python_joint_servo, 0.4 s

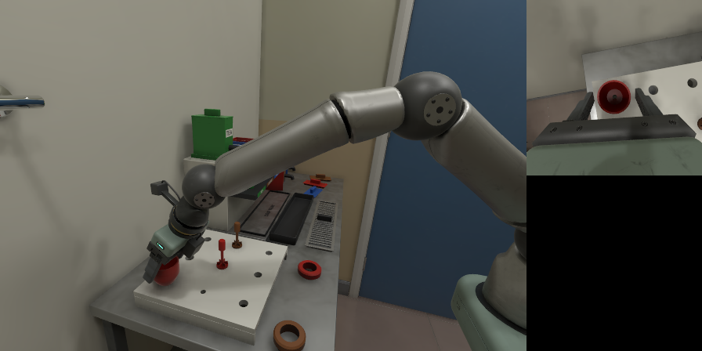R joints -18 48 -2 71 -18 34 36, 761 180 87, 49 -5 -87, -10 -100 0, 75. Torso joints 407. Base. Camera 438 548 437, 28 -91 -31, -95 -31 3
arm.servo_j([-0.320, 0.838, -0.029, 1.243, -0.317, 0.602, 0.621])
arm.gripper.move(0.075)
torso.move(0.407)
base.move(0.000, 0.000, 0.000)

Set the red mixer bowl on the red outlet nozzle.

arm.servo_j([-0.322, 0.847, -0.033, 1.247, -0.318, 0.587, 0.626])
